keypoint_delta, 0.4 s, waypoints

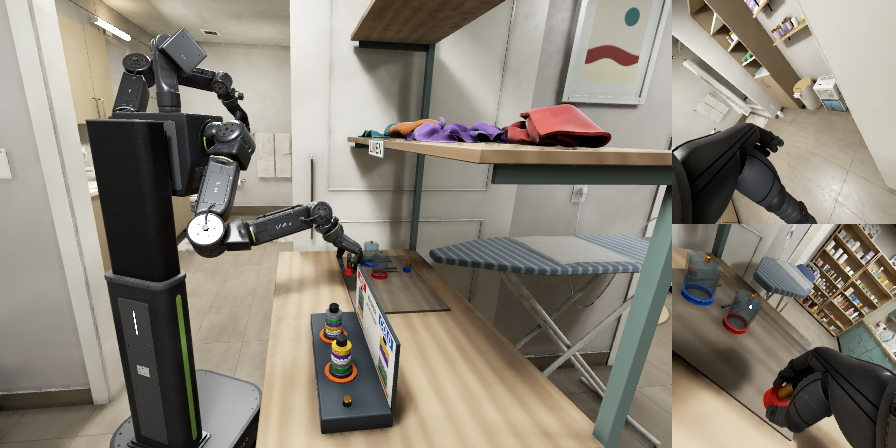R 50 393 905, 0 100 0, 100 0 9, 19, tips 13 21 104, 21 54 106, 4 53 106, -8 34 48, -18 34 44. L -406 0 1450, 0 100 0, -31 0 -95, 81, tips 13 10 103, 18 -89 104, 3 -90 105, -11 -90 102, -24 -88 86. Base. Camera 493, 1 27 96, 100 -2 0

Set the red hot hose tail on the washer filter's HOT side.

R459476423514501510483501490t502519494i498489496m500490496r499501499l500501499 L500500500499500500499500500 B500500500
